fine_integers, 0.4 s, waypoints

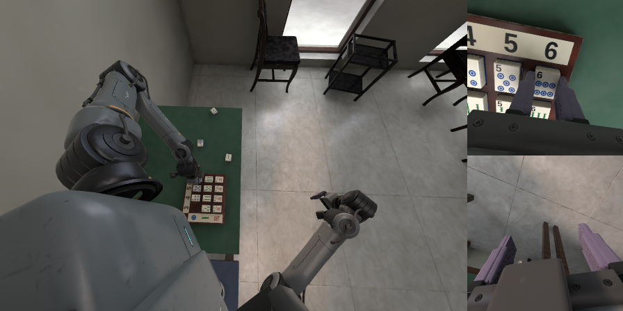R 535 -119 159, 0 0 -100, 0 -100 0, 94. L 119 308 40, 0 0 -100, 54 84 0, 31. Base. Head 59 69. Camera 189 48 870, 18 31 -93, 86 -51 0
53522,-11889,15925,31414,1,1,9400,11853,30831,3987,8906,30126,11,3088,0,0,0,10354,11997

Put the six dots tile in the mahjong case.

53525,-11881,15924,31416,1,0,9400,11878,30838,3959,8902,30117,20,4584,-6,-9,-3,10350,11997
